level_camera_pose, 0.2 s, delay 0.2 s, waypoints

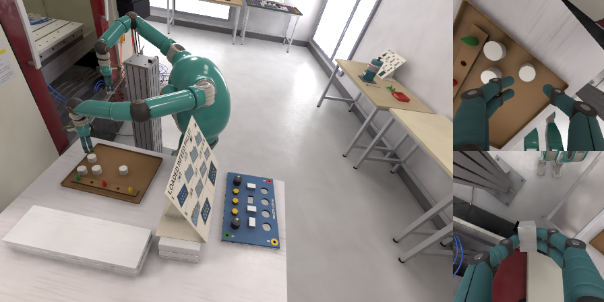R -594 772 1299, 1 100 0, 49 -1 -87, 23, tips 0 -21 145, 12 18 146, -12 19 146. L -558 866 878, 0 100 2, -44 -1 90, 46, tips 0 32 145, 12 -31 147, -12 -31 146. Base. Camera 969, 10 67 74, 99 -15 0
R352693575501600500549499413023t500500500i500500500m500500500 L360717469500600502456499590046t500500500i500500500m500500500 B500500500

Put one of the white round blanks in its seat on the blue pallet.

R352693575500600500549500413008t500516494i500487495m500489496 L360726469499600501456499590046
